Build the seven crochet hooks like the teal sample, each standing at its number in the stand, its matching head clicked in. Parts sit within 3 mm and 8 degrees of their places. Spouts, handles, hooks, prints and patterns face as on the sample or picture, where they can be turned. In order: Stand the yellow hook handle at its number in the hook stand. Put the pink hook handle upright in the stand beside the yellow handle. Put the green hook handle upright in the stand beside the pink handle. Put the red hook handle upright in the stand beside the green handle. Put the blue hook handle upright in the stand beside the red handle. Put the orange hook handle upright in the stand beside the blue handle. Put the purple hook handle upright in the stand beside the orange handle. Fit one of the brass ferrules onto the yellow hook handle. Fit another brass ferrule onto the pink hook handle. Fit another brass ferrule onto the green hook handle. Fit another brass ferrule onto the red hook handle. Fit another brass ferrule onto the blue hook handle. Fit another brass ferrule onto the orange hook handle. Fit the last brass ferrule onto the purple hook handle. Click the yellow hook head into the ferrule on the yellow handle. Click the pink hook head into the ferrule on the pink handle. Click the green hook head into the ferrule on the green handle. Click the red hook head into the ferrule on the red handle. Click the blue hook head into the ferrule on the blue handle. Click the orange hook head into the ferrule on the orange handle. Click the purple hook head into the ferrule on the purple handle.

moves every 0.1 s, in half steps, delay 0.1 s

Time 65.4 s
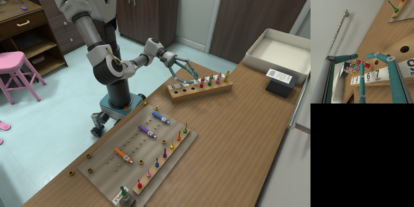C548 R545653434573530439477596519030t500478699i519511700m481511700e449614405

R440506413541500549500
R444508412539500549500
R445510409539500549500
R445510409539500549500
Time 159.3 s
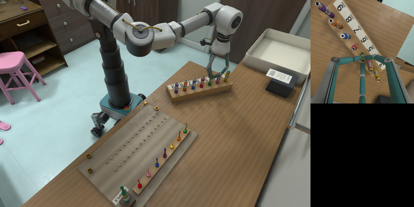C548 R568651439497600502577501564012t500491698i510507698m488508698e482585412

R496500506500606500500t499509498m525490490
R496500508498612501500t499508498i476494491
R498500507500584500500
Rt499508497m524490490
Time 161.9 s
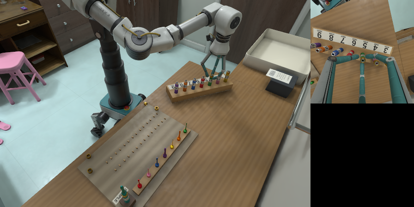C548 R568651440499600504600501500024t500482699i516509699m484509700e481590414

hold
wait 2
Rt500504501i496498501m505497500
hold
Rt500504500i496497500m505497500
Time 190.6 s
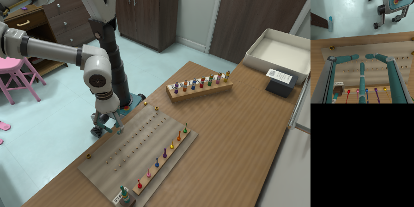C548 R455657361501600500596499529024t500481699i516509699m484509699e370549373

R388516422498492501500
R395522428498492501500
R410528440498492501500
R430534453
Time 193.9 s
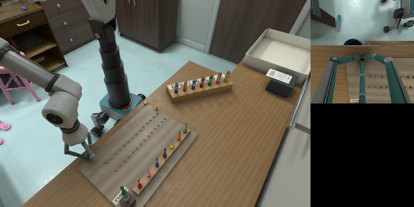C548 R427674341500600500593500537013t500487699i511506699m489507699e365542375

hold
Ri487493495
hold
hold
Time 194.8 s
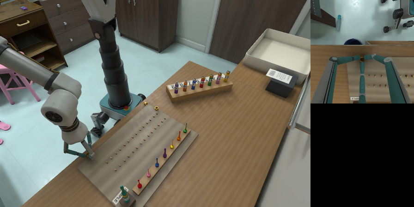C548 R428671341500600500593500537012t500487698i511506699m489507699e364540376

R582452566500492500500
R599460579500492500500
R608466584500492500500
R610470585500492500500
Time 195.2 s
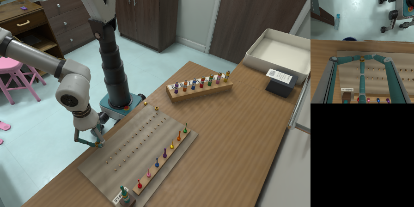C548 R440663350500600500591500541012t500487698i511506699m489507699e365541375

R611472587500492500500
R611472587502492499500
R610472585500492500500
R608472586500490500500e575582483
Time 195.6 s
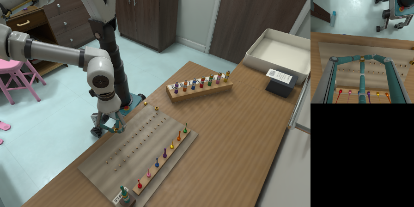C548 R456659362500600500590500544012t500487698i511506699m489507699e372553372

R608472586500490500500e580578486
R609472588500490500500e594576489
R611472587500492500500
R611472587500492500500
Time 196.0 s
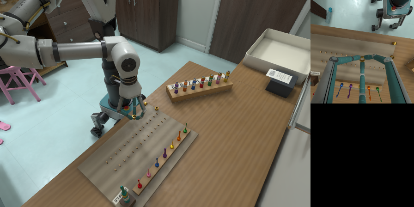C548 R476655378500600500587500549012t500487698i511506699m489507699e386567369

R610472585499492498500
R608472586499492498500
R608472586499492498500
R609472588500492500500
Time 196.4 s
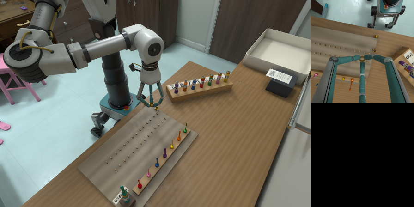C548 R494650392500600500585500553012t500487698i511506699m489507699e406580370

R609472588500492500500
R609472588500490500500
R608472586499490498500e626512537
R608470586499490498500e625486533
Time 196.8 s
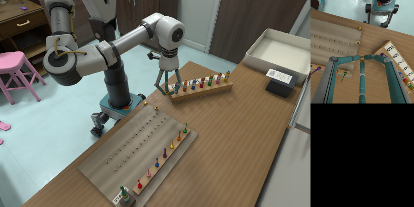C548 R512646407500600500582500557012t500487698i511506699m489507699e428587375

R608472586499492498500e622476536
R606472585499492498500
R601474582500492500500e611474547
R588476572i482490492m517489492e596464539
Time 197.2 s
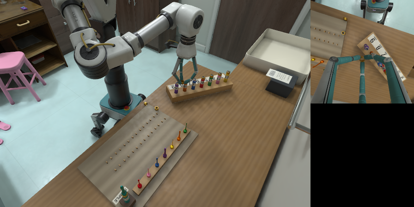C548 R528642419500600500579500561012t500487698i511506699m489507699e449585382

R573478558499494498500e576466534
R551484541e549478524
R532490529
R516494515
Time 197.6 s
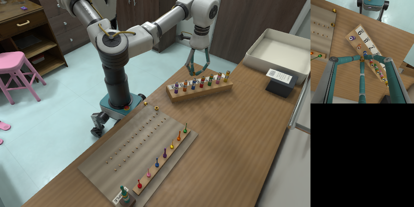C548 R544639431500600499577501564012t500487698i511506699m489506699e463580389

R507496508
hold
hold
hold
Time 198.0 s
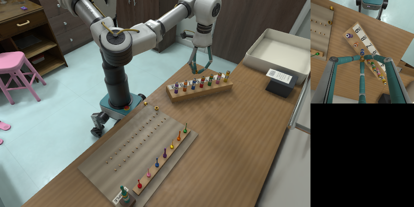C548 R546638433500600500576500564012t500487698i511506699m489506699e465579390

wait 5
R499512503501500502500t500516494i477486489m523487490
R499524503503500501500t500517494i476486489m524486489
R497538503i476486488
R497540503502500499500t500518494i475486488
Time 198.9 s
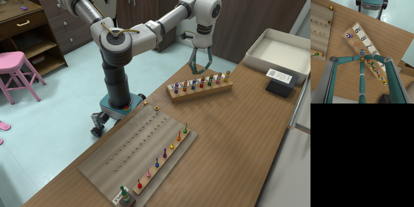C548 R546640433500600500576500564012t500487698i511506699m490506699e465580390

R497534503502500499500
R499524503
R501514502
R501508502
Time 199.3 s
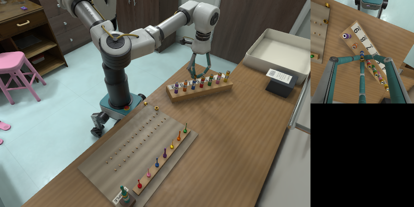C548 R546646433500600502576499565012t500487698i511506699m489506699e464583391

R503504501
R501504502
R501504502
R501506504
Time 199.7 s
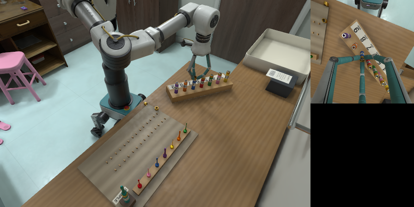C548 R546648433500600502576499565012t500487698i511506699m489506699e464584391

R499508503
R499510503
hold
hold
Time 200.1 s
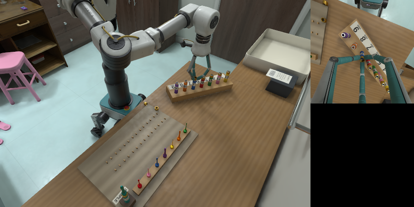C548 R546649433500600502576499565012t500487698i511506699m489506699e464584391

hold
hold
hold
R499506503t500519493i473485487m526484487
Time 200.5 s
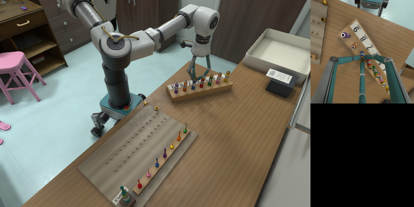C548 R546649433500600502576499565012t500487698i511506699m489506699e464584391

R499510503t500520492i472485486
R497514503m527484486
R497516503i472484486
R497518503
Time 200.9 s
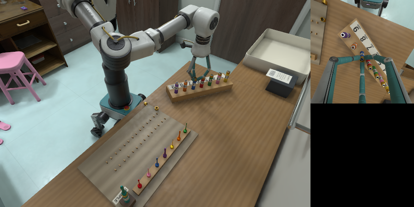C548 R546650433500600502576499565011t500488698i510506698m489506698e464585391

R497516503
hold
hold
hold
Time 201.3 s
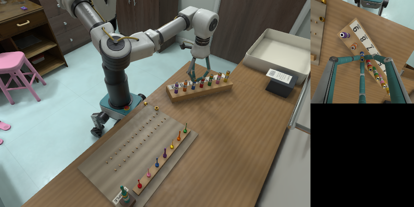C548 R546651433501600502576499565011t500488698i511506698m490506698e464585392

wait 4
R497504503t500518494i474486488m524486489
R497500503500506500500t500516494i476487489m523487490
R499498503500538500500t500516495i477487490m522487491
R498500501500576500500t500515495i478488490m521488491
R497500503501604502500t500514495m520487491
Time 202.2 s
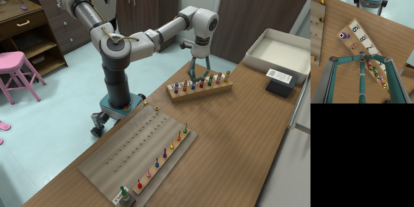C548 R546651433501600502580498561012t500487698i511506699m490507698e463586392

R497500503500610500500i479489491m520488491
R497500503500582500500m519488491e496516506
R499500503
hold
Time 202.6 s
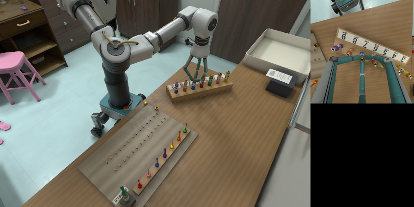C548 R546651433501600502599499515012t500487698i511506699m489506699e462590393

hold
hold
hold
Rt500507498i490495496m510494496
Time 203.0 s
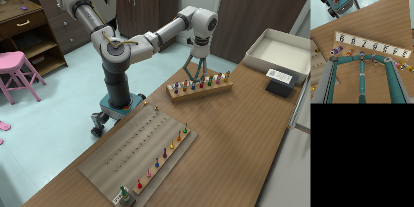C548 R546651433502600501600498502012t500487698i511506699m489506699e462590393

Rt500501500i500500501m500500501
R499498503t500499500i501500500m499500500
Rt500498500i501500500m499501500
Rt500498500i501501499m499501499
hold
Rm499500500
Ri502501500m498501500
Rt500499501i502501501m498501501
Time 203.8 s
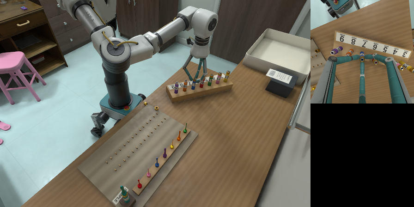C548 R546651433501600501600499502019t500484699i514508699m486508699e462590393

Rt500498501i502501501m498501501
hold
Rt500499500i501501500
Rt500499500
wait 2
R499486503m499500500
R496474501
R485460495500498500500
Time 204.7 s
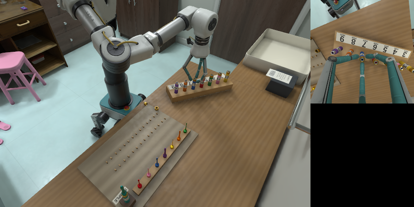C548 R546650433501600501600499502024t500481699i516509699m484509700e463589393

R467452485500494500500
R437460468500488500500
R408472453498484501500
R389490441499482503500
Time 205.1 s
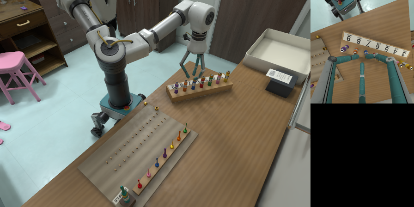C548 R542644430502600501600498505024t500481699i516509699m484509700e459587389

R383500437499480503500
R381512437499480503500
R384522438499480503500
R384534440499480503500
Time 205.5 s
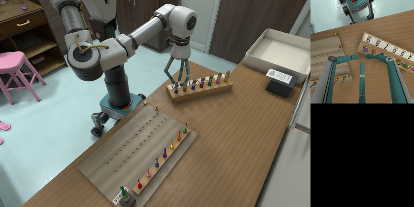C548 R521644418501600501598499517024t500481699i516509699m484509700e441586379

R391548442499480503500
R405566450500480500500
R422580461500480500500
R444584474498482501500e434500494
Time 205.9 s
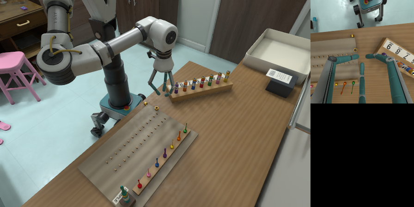C548 R505651409501600500596499527024t500481699i516509699m484509700e421584373

R465578485498486501500
R483560494498490501500
R493540498
R498520501
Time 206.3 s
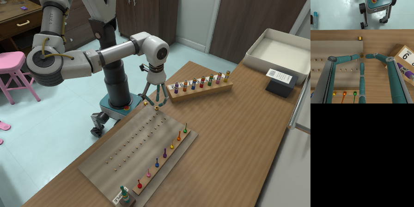C548 R498664405500600500593500536024t500481699i516509699m484509700e413585372

R499508503
hold
hold
hold
hold
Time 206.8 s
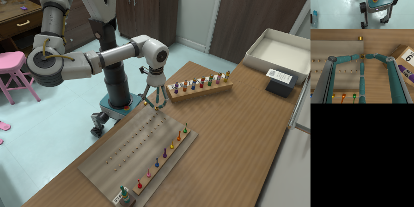C548 R498667405500600500593500537024t500481699i516509699m484509700e412586373

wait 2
R499506503
R499516503
R499526503
R501530502
R501526502
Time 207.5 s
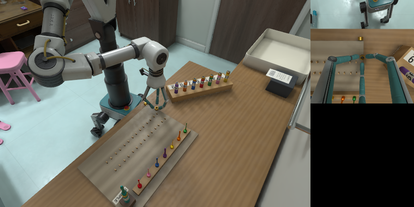C548 R498670405500600500593500536024t500481699i516509699m484509700e412587373

R499518503
R499508503
hold
hold
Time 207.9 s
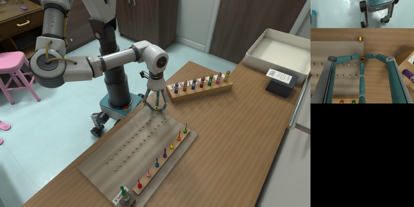C548 R498674405500600500593500537024t500481699i516509699m484509700e412588374

hold
Rt500505500i496498500m505498500
hold
Rt500505500i496498500m505497500
Rt500505500i496497500m505497500
Rt500501499i499499499m502499499
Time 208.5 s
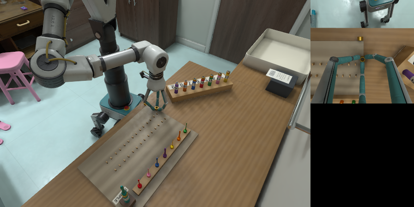C548 R498674405500600500593500537016t500486700i513508700m488507700e412589374

Rt500505498i493496497m507496497
Rt500509497i488493495m512493495
Rt500511496i486492494m514491494
hold
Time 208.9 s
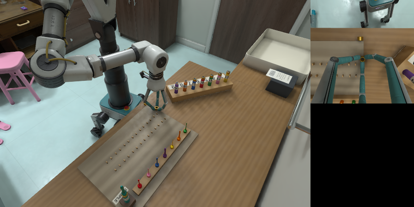C548 R498674405500600500593500536013t500487699i512507699m489507700e412589374

Ri486493495
hold
hold
R499488503t500513496i483490493m518489492
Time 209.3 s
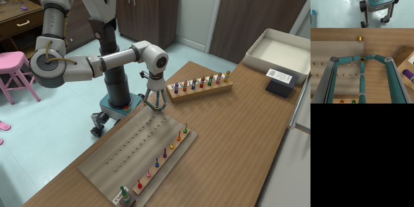C548 R498674405500600500593500536013t500488699i512507699m489507699e412589374

R501474502500498500500i482489493m519489492
R503450503500494500500t500513495
R509430507500490500500
R524410519500484500500
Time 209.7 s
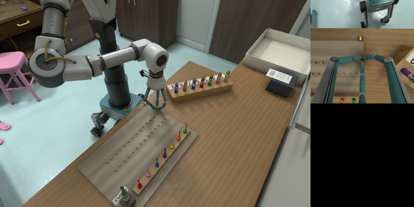C548 R498672405500600500593500537012t500488699i512507699m489507699e412587373

R541400532501480502500
R563400545501476502500
R579408554501476502500i481490492m518488492
R591422562500476500500
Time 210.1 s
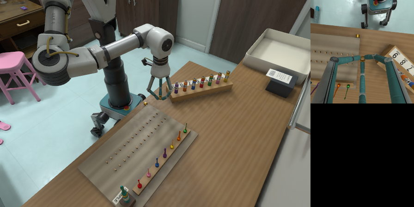C548 R503656409500600500588500547012t500488698i512507699m490507699e420584373

R599434566500476500500
R601446567500476500500e616490532
R599454566500476500500
R586462560499480498500
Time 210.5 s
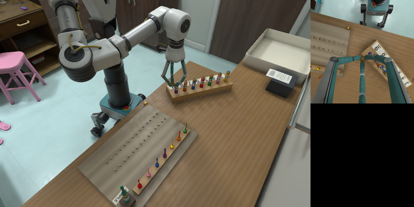C548 R519644419500600500581500559012t500488698i512507699m489507699e439584377

R572468550499484498500
R550478537499488498500
R532484524
R516492513
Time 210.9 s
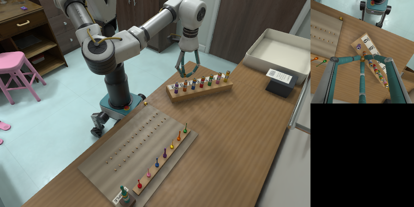C548 R532639428500600500575500567012t500488698i512507699m489507699e454582383

R507494506
hold
Rt500512496i481489492m519488491
hold
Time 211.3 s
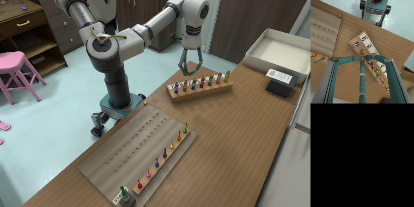C548 R534638429500600500574500568012t500488698i512507699m489507699e456582384

hold
hold
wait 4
R499512503t500517494i476487489m524486488
R497524503501500497500t500518494i474486488m525485488
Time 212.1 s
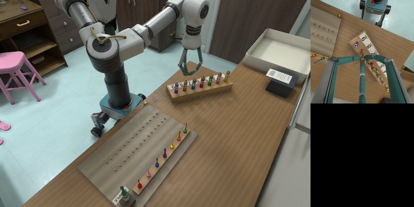C548 R534638429500600500574500568012t500488698i512507699m490507699e456582384

R497538503
R496540501503500497500m525485488
R496534501
R496526501501500497500
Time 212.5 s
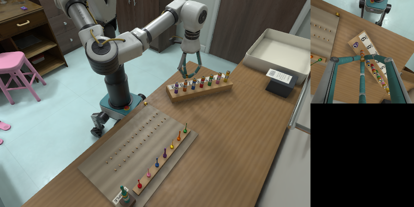C548 R534643429501600501574498568012t500488699i511507699m490507699e454584384

R499516503
R501508502
R503504501
R503504501
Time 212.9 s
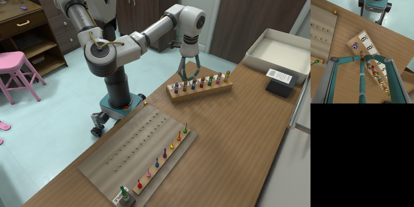C548 R534647429502600502574497568012t500488699i511507699m490507699e452586384

R501504502
R500506504
R500508504
R499510503
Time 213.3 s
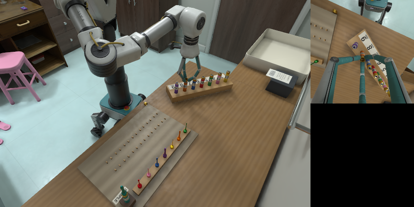C548 R534648429502600502574497568012t500488699i511507699m490507699e453586385

hold
hold
hold
hold
